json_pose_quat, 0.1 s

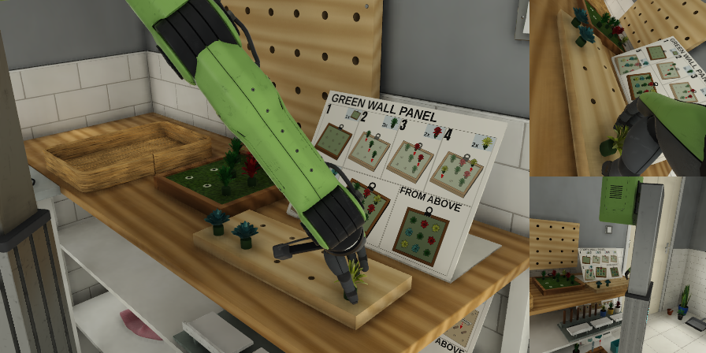R 37 -591 54, 14 -26 -96, 98 17 10, 48, tips 15 15 124, 21 77 125, 4 78 125, -13 80 122. Base. Camera -747 -639 549, 91 21 -36, 21 -98 -4
{"arm": {"position": [0.037, -0.591, 0.054], "rotation": [0.139, 0.641, 0.753, -0.052], "gripper": 0.048, "thumb": [0.015, 0.015, 0.124], "index": [0.021, 0.077, 0.125], "middle": [0.004, 0.078, 0.125], "ring": [-0.013, 0.080, 0.122]}, "base": [0.000, 0.000, 0.000]}

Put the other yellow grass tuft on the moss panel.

{"arm": {"position": [0.037, -0.591, 0.050], "rotation": [0.138, 0.649, 0.747, -0.053], "gripper": 0.044, "thumb": [0.015, 0.019, 0.124], "index": [0.021, 0.080, 0.125], "middle": [0.004, 0.073, 0.125], "ring": [-0.013, 0.075, 0.122]}}
